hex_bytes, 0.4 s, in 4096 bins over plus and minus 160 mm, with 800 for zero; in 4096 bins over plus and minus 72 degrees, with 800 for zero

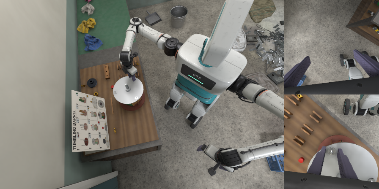R -169 967 563, 1 100 0, 67 0 -74, 34. L 290 923 2, 0 100 0, -76 0 65, 128. Base. Camera 1163, -9 91 40, 100 10 0

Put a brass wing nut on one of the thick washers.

8337CD6A77F97F681CB5A800800800800800800000800800800
